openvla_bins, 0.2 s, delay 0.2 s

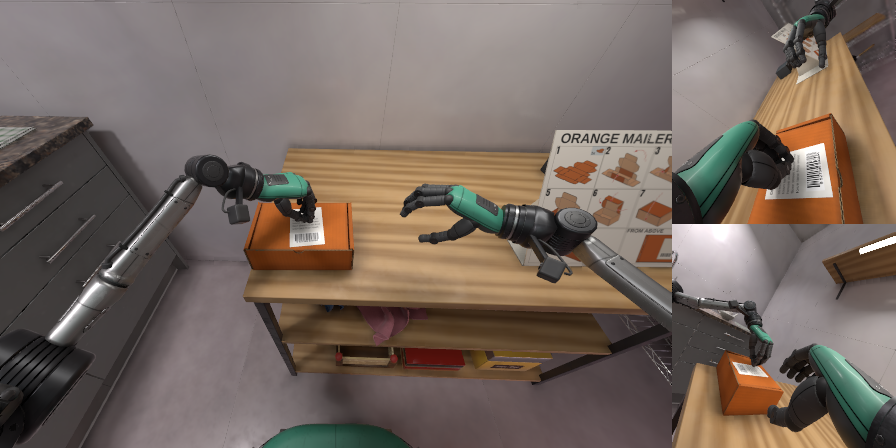R 154 1 483, -70 31 65, -58 -78 -24, 50, tips 15 14 124, 21 79 125, 4 79 125, -12 80 121, -27 82 109. L -68 -13 561, 22 58 79, -87 48 -11, 0, tips 14 -46 122, 21 -53 125, 3 -50 125, -13 -51 121, -27 -53 109. Base. Head 0 39. Camera 1286, 0 -68 -73

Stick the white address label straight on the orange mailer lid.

128 128 128 128 128 128 132 128 128 128 128 128 128 128 128 128 128 128 128 128 128 128 128 127 127 128 128 128 0 128 128 128 128 128 128 128 128 128 128 128 128 128 128 128 128 128 128 128 128
